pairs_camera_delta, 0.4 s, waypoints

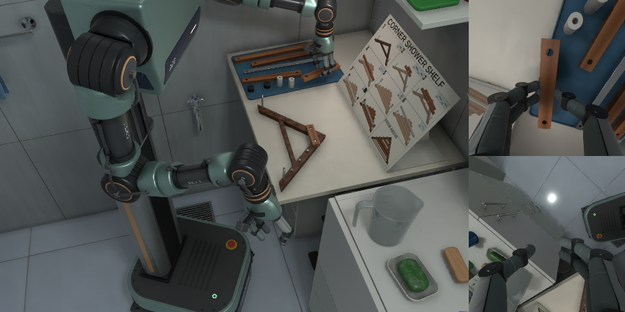R 90 187 1068, 27 72 65, -78 -23 58, 36, tips 0 -27 145, 12 26 147, -12 26 147. L 307 -309 1625, 7 68 73, -49 -62 62, 20, tips 0 19 145, 12 -18 146, -12 -19 146. Base. Camera 1098, -5 -65 -75

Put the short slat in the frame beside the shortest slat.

R: position x=+0 y=+1 z=+0 rotation rx=+0.1 ry=+0.0 rz=+0.0 grip=-1 thumb thumb_x=+0 thumb_y=+0 thumb_z=+0 index index_x=+0 index_y=+0 index_z=+0 middle middle_x=+0 middle_y=+0 middle_z=+0 | L: position x=+6 y=+70 z=-83 rotation rx=-1.2 ry=-18.7 rz=-21.2 grip=-15 thumb thumb_x=+0 thumb_y=-8 thumb_z=-2 index index_x=+0 index_y=+5 index_z=-1 middle middle_x=+0 middle_y=+6 middle_z=-2 | base forward=+0 left=+0 turn_left=+0.0
